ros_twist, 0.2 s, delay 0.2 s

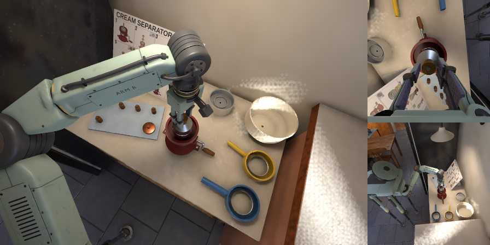R 688 106 219, 0 0 -100, -99 17 0, 38. Base. Camera 473 -26 690, 38 23 -90, 58 -81 4

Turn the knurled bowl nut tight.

twist: {linear: {x: -0.001, y: -0.002, z: -0.001}, angular: {x: 0.00, y: 0.00, z: 0.03}}
gripper: {position: 0.000}
cmd_vel: {linear: {x: 0.000, y: 0.000}, angular: {z: 0.00}}
